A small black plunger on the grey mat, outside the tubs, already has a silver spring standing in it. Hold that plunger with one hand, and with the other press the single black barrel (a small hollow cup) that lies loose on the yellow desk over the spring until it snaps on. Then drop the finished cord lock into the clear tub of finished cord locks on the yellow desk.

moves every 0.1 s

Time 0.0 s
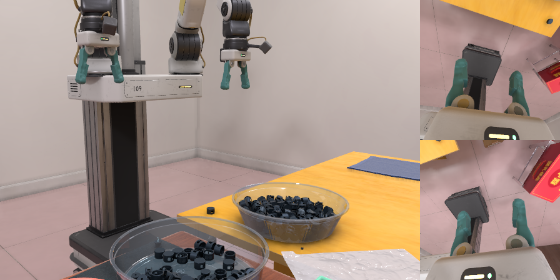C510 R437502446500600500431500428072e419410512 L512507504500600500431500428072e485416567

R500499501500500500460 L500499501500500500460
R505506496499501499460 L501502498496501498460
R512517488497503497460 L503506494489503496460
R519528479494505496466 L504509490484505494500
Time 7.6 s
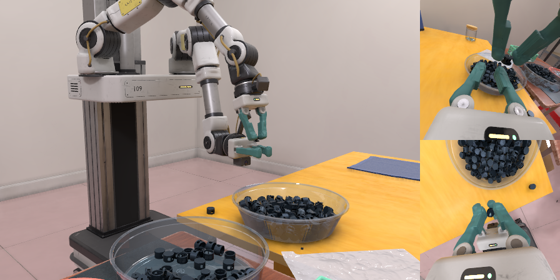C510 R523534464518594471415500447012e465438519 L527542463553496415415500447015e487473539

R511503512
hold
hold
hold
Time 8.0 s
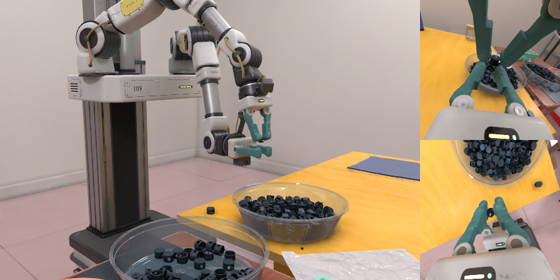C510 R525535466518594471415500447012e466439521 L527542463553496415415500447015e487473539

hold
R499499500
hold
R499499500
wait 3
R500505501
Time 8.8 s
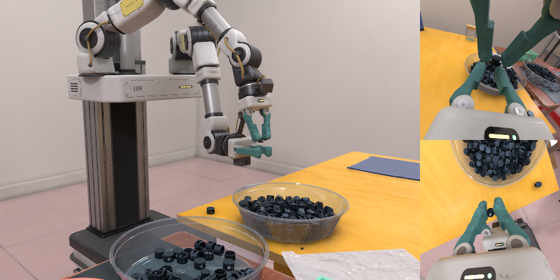C510 R525535466518594471415500447012e466439521 L527542463553496415415500447015e487473539

R500510501
R500511501
R500508501
hold
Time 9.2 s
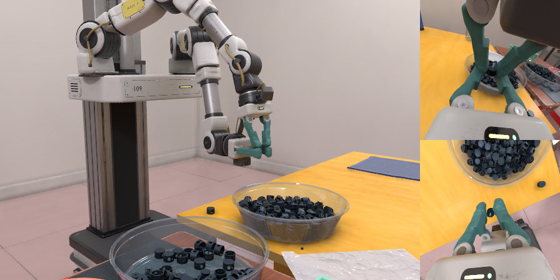C510 R525539466518594471415500447012e468442520 L527543463553497415415500447015e487473539

hold
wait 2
R500499500 L500498501500500500485
hold
hold
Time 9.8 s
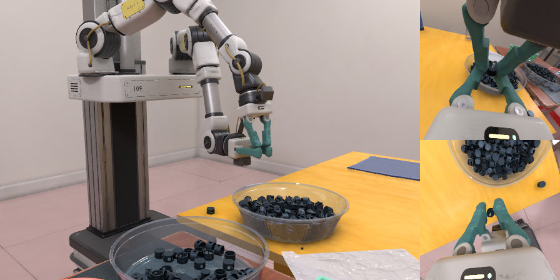C510 R525539466518594471415500447012e468442520 L527542463553497415415500447015e487472539

L499498501
hold
R499500500
hold
hold
R500499501500500500500
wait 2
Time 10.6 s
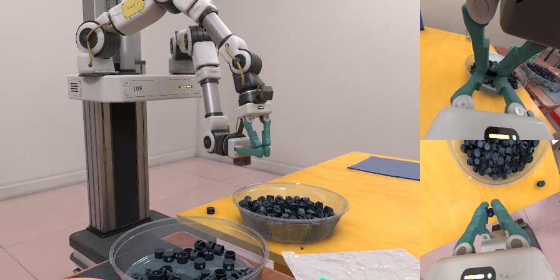C510 R525539466518594471415500448011e468442520 L527542463553497415415500447005e487472539

hold
hold
hold
R500499501
hold
R500499501500500500516
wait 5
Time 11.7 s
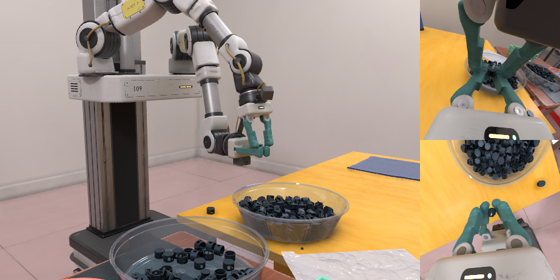C510 R525539466518594471415500448027e468442520 L527542463553497415415500447005e487472539

R497497499500500500504
R491488495500499500500
R483481489
R470485481502500501500
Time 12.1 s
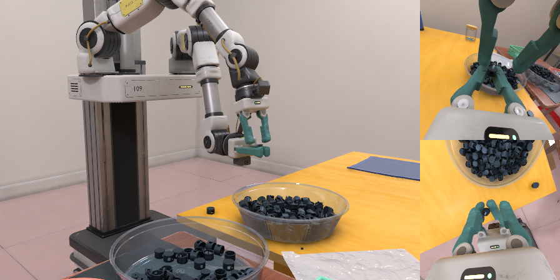C510 R522535464518594471415500447031e465438519 L527542463553497415415500447005e487472539

R459492474505500503500
R454499471506500504500
R454505472506500504500
R459518475506500504500
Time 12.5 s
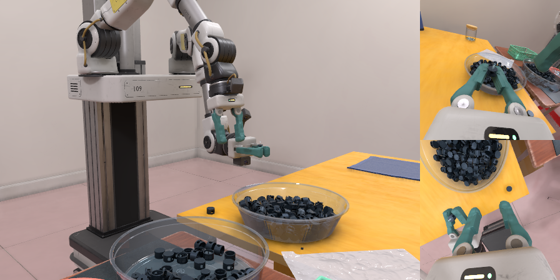C510 R504534452514597478415500447031e457434509 L527542463553497415415500447005e487472539

R467531480506500504500
R480543489506500504500
R491546496505500503500
R496541500503500502500
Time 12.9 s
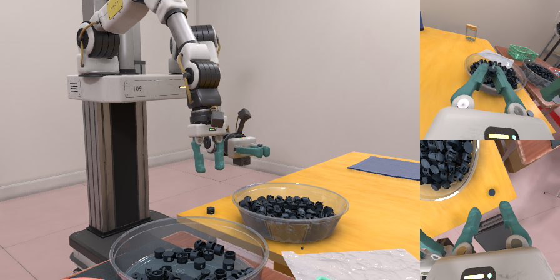C510 R494551446508599487415500447031e456444498 L527542463553497415415500447005e487472539

R498532501 L500499501
R500517501500500500500
hold
R500499501
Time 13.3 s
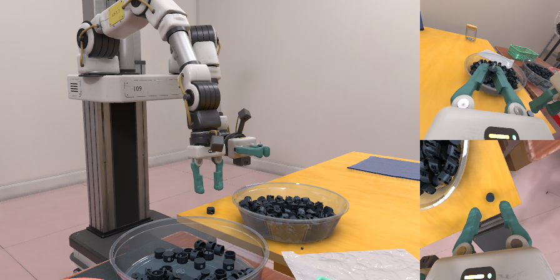C510 R494560446508599488415500447031e457451496 L527542463553497415415500447005e487472539

hold
R500501501
R500507500
R501515499
R501519498
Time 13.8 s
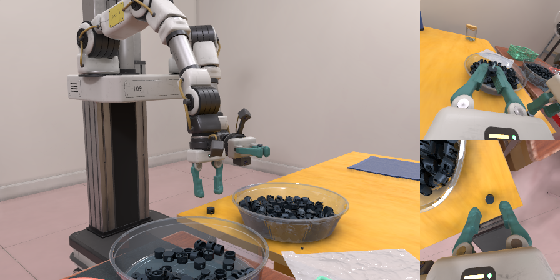C510 R494563446507599488415500447031e458454495 L527542463553497415415500447005e487472539

R501520498
R501516499
R501511499
R500505500
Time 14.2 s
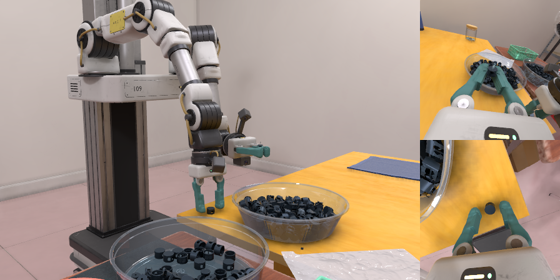C510 R495571445507599488415500447031e458462494 L527542463553497415415500447005e487472539

hold
R500499501
hold
hold
R500499500
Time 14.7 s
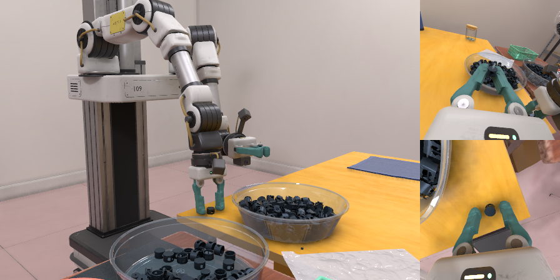C510 R495571445508599488415500447031e458462494 L527542463553497415415500447005e487472539

R501499500500500500468
hold
hold
hold
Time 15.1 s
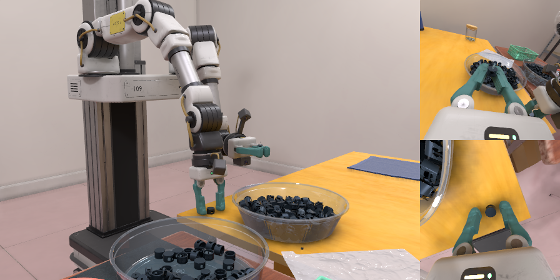C510 R495571444508599488415500447025e458462494 L527542463553497415415500447005e487472539

hold
hold
R499495501
R499483502
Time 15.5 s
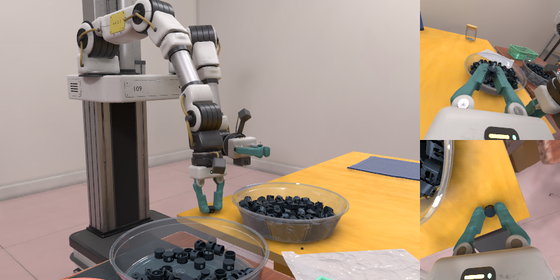C510 R495570445508599488415500447016e458462494 L527542463553497415415500447005e487472539

R499468503
R498455503
R498447504499500500500
R500444505498500499500
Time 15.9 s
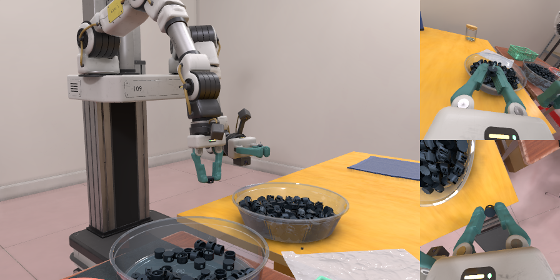C510 R494551446509599487415500447016e456447497 L527542463553497415415500447005e487472539

R504445507497500498500
R514452514496500498500
R526462522496500498500
R537478529495500498500
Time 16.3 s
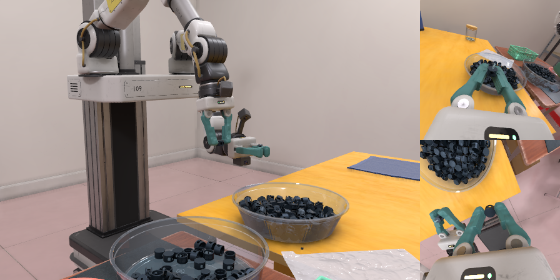C510 R502533452512598481415500447016e455433506 L527542463553497415415500447005e487472539

R543492532495500497500
R544499531495500497500
R540501529496500497500
R533501525
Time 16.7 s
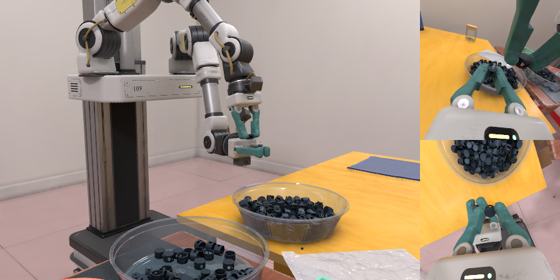C510 R519533464515596475415500447016e462435516 L527542463553497415415500447005e487472539

R524500518
R512500510
hold
hold
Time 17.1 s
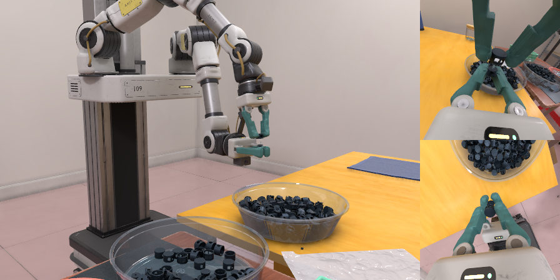C510 R524534468516596475415500447016e465438519 L527542463553497415415500447005e487472539

hold
R500504500
R500508500
R500508500
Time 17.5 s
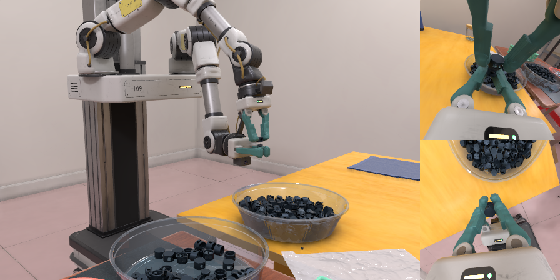C510 R524536467515596475415500447016e466439519 L527542463553497415415500447005e487472539

R500505500
R500503501
R500501501
R500500500
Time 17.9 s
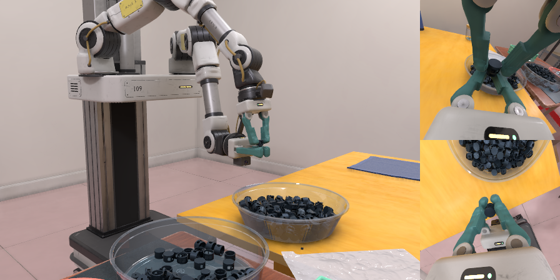C510 R524537467516596475415500447016e466440519 L527542463553497415415500447005e487472539

R500500499
R501500498501500501500
R501500498502500502500
R500500499505500503500
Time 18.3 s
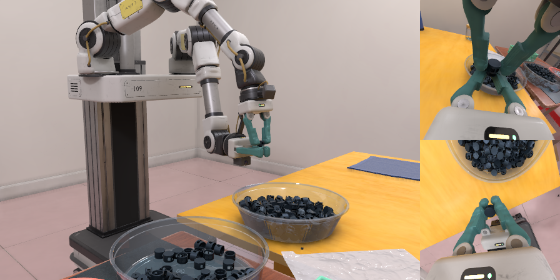C510 R525538467514596478415500447016e466442518 L527542463553497415415500447005e487472539

R499499500507500504500
R500499501508500505500
R499499501507500504500
R499499501504500502500
